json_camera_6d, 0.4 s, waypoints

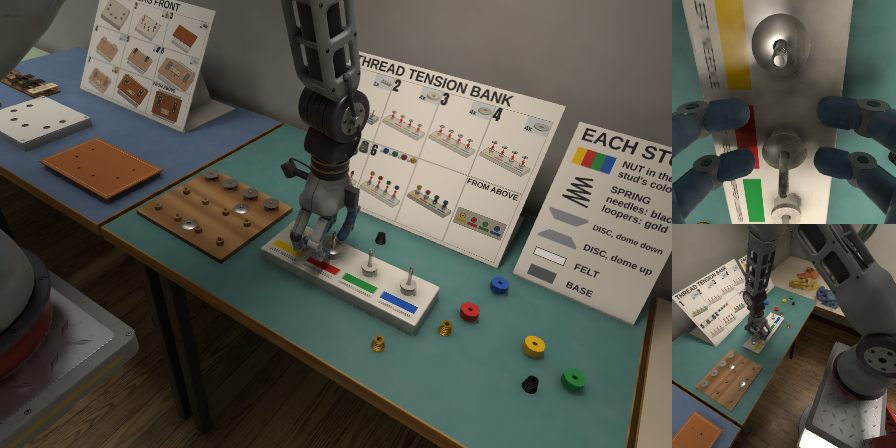R -20 36 814, -7 79 61, 53 -49 69, 39, tips 18 -27 131, 18 27 131, -18 27 130, -18 -27 131. Base. Camera 575, 6 -78 -62
{"arm": {"position": [-0.020, 0.036, 0.814], "rotation": [-0.844, -0.375, 0.384, 0.532, -0.491, 0.689], "gripper": 0.039, "thumb": [0.018, -0.027, 0.131], "index": [0.018, 0.027, 0.131], "middle": [-0.018, 0.027, 0.130], "ring": [-0.018, -0.027, 0.131]}, "base": [0.000, 0.000, 0.000]}

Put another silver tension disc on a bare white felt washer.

{"arm": {"position": [-0.036, -0.005, 0.788], "rotation": [-0.850, -0.373, 0.371, 0.521, -0.493, 0.697], "gripper": 0.039, "thumb": [0.018, -0.028, 0.130], "index": [0.018, 0.027, 0.131], "middle": [-0.018, 0.027, 0.130], "ring": [-0.018, -0.027, 0.131]}, "base": [0.000, 0.000, 0.000]}
